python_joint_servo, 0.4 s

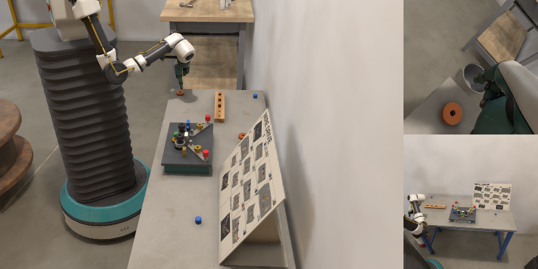R joints 6 15 105 51 -96 -63, 393 -199 874, -1 0 -100, 25 97 0, 71, tips 15 -12 123, 15 104 124, 6 43 74, -10 40 66, -22 39 59. Torso joints 443. Base. Camera -242 -1722 1696, 37 74 -57, 89 -45 0
arm.servo_j([0.108, 0.263, 1.838, 0.890, -1.683, -1.092])
arm.gripper.move(0.071)
arm.move_thumb(0.015, -0.012, 0.123)
arm.move_index(0.015, 0.104, 0.124)
arm.move_middle(0.006, 0.043, 0.074)
arm.move_ring(-0.010, 0.040, 0.066)
arm.move_little(-0.022, 0.039, 0.059)
torso.move(0.443)
base.move(0.000, 0.000, 0.000)

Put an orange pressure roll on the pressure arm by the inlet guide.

arm.servo_j([0.107, 0.262, 1.841, 0.889, -1.683, -1.091])
arm.move_thumb(0.015, -0.012, 0.124)
arm.move_index(0.015, 0.106, 0.124)
arm.move_little(-0.021, 0.039, 0.059)
base.move(-0.001, 0.002, 0.009)
